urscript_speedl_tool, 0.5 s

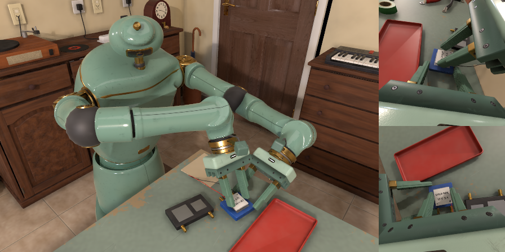R 116 497 483, 26 87 -42, -81 -4 -58, 39. L 145 513 503, -67 57 -48, -58 1 82, 60. Camera 533, 0 52 85, 100 0 0

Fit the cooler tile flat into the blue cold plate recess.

speedl(in_tool([-0.004, -0.004, 0.013, 0.00, 0.00, 0.00]), a=5) # right
rq_move(174) # right
speedl(in_tool([0.000, 0.000, 0.000, 0.00, 0.00, 0.00]), a=5) # left
rq_move(128) # left
